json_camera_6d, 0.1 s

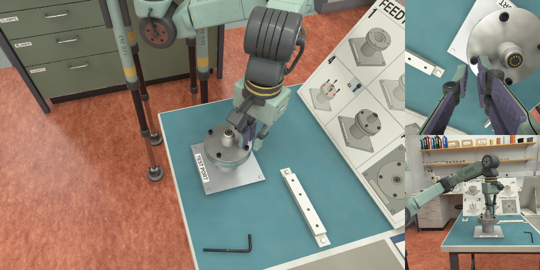R 104 10 614, 1 63 78, -75 -51 42, 13. Base. Camera 591, -2 -63 -78
{"arm": {"position": [0.104, 0.010, 0.614], "rotation": [-0.660, 0.592, -0.463, -0.751, -0.508, 0.422], "gripper": 0.013}, "base": [0.000, 0.000, 0.000]}

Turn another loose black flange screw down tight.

{"arm": {"position": [0.095, 0.011, 0.613], "rotation": [-0.657, 0.595, -0.462, -0.753, -0.503, 0.424], "gripper": 0.012}, "base": [0.000, 0.000, 0.001]}
